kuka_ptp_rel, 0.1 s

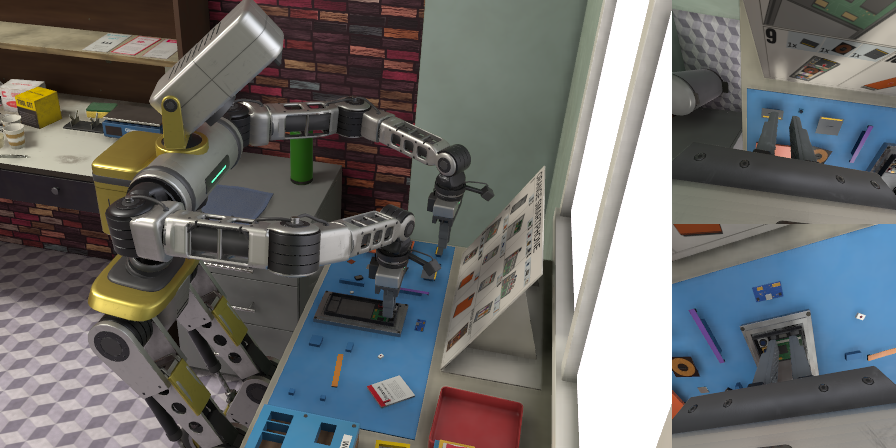R joints 95 7 -109 77 -80 74 67, 473 6 37, 0 0 -100, 1 -100 0, 17. L joints 85 40 -89 69 87 -87 25, 551 271 55, 0 0 -100, -8 -100 0, 17. Torso joints 350. Base. Camera 658 -1200 994, -21 82 -53, 97 26 2

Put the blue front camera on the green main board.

R: PTP_REL {A1 0.24, A2 0.06, A3 0.15, A4 0.13, A5 0.14, A6 0.22, A7 0.04}
